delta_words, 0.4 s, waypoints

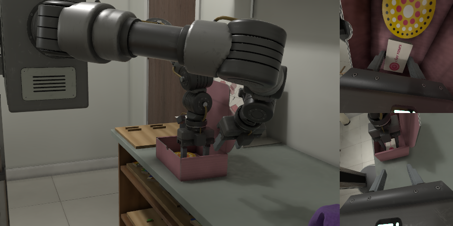R 166 322 1062, -23 71 67, 94 0 33, 56. L 88 441 1226, -1 100 0, 94 1 33, 62. Camera 1264, 0 22 98, 100 -2 0

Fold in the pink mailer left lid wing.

R left 1 L up 25 ccw 1 open 3
